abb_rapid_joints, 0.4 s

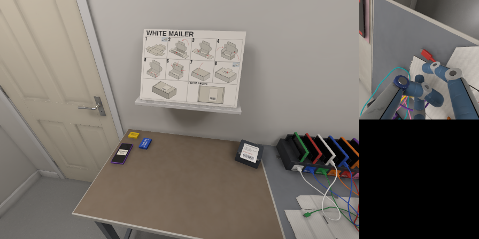R joints 80 62 27 61 125 -32 64, 330 -700 46, 12 -57 -81, 16 82 -55, 23, tips 0 28 102, 13 7 146, -13 8 146. Torso joints 530. Base. Camera 26 165 720, 79 13 -60, 17 -99 0
MoveAbsJ [80.0,62.0,27.4,61.3,124.8,-32.4,64.1], vmax, fine, tool0;
g_MoveTo 22.7;
Set_thumb [0.0,27.9,101.7];
Set_index [12.7,7.2,146.2];
Set_middle [-13.1,8.3,146.1];
Set_torso [530.5];
Set_base [0.0,0.0,0.0];

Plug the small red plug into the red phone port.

MoveAbsJ [85.0,68.0,35.2,55.4,129.5,-30.1,55.7], vmax, fine, tool0;
Set_thumb [0.0,27.9,102.7];
Set_index [12.9,7.5,145.7];
Set_middle [-13.1,8.9,145.5];
